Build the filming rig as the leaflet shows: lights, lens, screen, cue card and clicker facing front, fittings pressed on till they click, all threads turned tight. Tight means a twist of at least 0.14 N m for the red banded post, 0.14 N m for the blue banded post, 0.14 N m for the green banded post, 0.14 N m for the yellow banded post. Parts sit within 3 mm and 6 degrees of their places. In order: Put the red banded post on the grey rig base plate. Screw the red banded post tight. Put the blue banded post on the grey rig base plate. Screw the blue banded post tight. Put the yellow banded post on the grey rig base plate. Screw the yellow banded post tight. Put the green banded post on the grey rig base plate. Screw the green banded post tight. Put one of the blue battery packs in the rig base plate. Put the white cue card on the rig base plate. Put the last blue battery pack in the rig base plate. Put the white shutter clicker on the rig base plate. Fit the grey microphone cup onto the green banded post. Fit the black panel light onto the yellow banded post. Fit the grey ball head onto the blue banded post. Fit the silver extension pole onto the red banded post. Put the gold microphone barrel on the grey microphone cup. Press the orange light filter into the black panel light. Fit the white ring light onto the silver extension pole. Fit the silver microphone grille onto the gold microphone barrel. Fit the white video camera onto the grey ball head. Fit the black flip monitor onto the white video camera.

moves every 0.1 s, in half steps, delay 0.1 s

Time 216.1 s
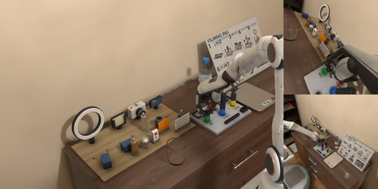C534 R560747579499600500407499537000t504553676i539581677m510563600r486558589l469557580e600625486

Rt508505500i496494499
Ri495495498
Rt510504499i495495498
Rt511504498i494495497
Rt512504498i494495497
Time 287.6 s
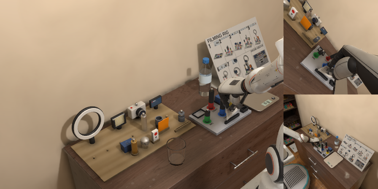C534 R584739574514595529434487574000t522558676i523575679m509564589r486561580l469559572e602619451

hold
R500500498502500502500
hold
hold
hold
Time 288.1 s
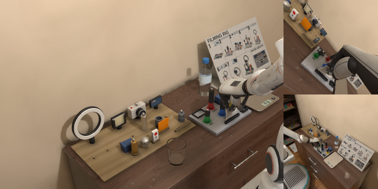C534 R584739574512594531434485573000t522558676i523575679m509564589r486561580l469559572e602619451

hold
hold
R500500500
R500500498
R500500498
hold
R500500500
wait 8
R500504502498494498500
R500510504498490498500
R502508504498492498500
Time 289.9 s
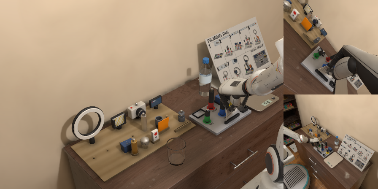C534 R584740574512594531432485572000t522558676i523575679m509564589r486561580l469559572e602619452

hold
hold
R500500498
hold
hold
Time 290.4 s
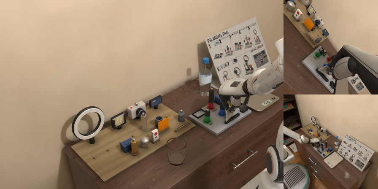C534 R584741574512595530430487570000t522558676i523575679m509564589r486561580l469559572e602619454

R500498500
R498498500500502500500
hold
hold
hold
R502500500502500500500
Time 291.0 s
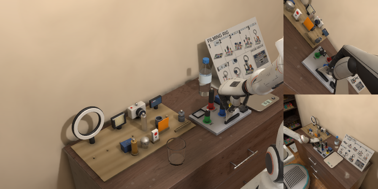C534 R584741574512595530430487570000t522558676i523575679m509564589r486561580l469559572e602619454

hold
hold
hold
R500502500
R500506500500498500500
R500510498
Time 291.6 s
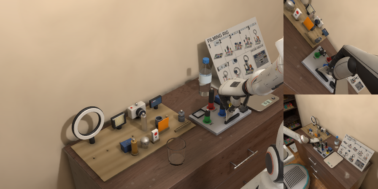C534 R584741575512594531430486570000t522558676i523575679m509564589r486561580l469559572e602619454

hold
R500506498498500502500
R500502500494500506500
R504502504493500509500
R506504506493500509500
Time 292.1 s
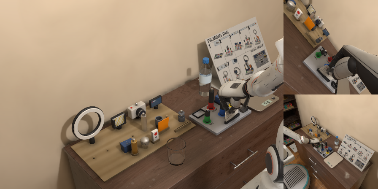C534 R584743574510595529430486570000t522558676i523576679m509564589r486561580l469559572e602619456

R506508504494500506500
R504510502
R502510500
R500508500
hold
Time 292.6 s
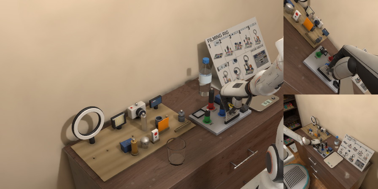C534 R585745575506596526431486571000t522558676i523576679m509564589r486561580l469559572e603620460

R500498498
hold
Rt506518494i504478491
hold
hold
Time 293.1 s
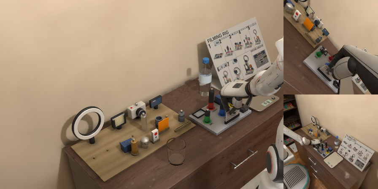C534 R585745575506596526431486571000t522558676i523576679m509564589r486561580l469559572e603620460

hold
R498500498t503510497i502489496
Rt500501500i500500501
Rt500499500i500501500
R500500500t500498500i500501500
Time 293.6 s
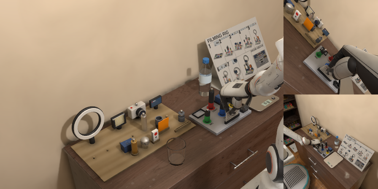C534 R585745575506596526431486571000t522556677i523577679m509564589r486561580l469559572e603620460

Rt501498500i500501500
Rt501497500i500502500
Rt500491500i499509499m500497504r500499502l501498504
Rt499487500i498513499m500499505r500497509l500498504
Rt499486500i498516500m500498510r500499507l501497508
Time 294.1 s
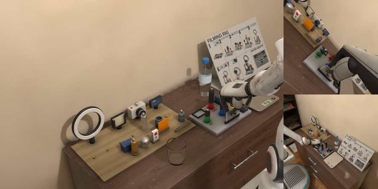C534 R585745575506596526431486571002t523549677i523582678m509563591r486560581l469558574e603620460

Rm500500507r500499504l500499505
Rm500500504r500500503l500500504
Rm500500503l501500502
Rm500500503r500500503l501500502
Rm500500503r500500503l501500502
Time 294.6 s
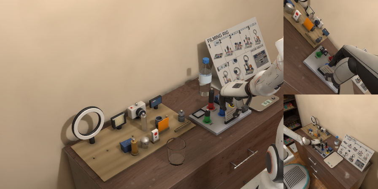C534 R585745575506596526431486571020t522538677i521596679m509562601r486558589l469556581e603620460

Rm499500503r500500503l500500502
Rm499500503r500499502
Rm500500503r500499502l501499501
Rl501499501
hold
R500492500
R500480498
R496468496500498500500
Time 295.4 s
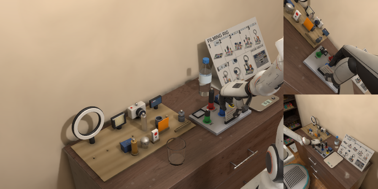C534 R585744575506596526431486571020t522537677i521596679m509562605r486557594l470555585e603620460

R488458495500494500500
R467454491498486500500
R440454481498476498500
R420460474498470498500
R412462473498466498500
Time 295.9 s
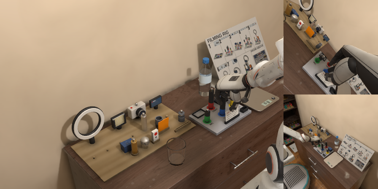C534 R577734573504597526424486563020t522537677i521596679m509562605r486557594l470555585e602619452

R407464471496462498500t500496500i500504500
R407466469496462498500t500490500i500509500
R405470469498462498500t500485500i500514500
R405474471498462500500t500487500i500512500
R407478471496462500500i500507499
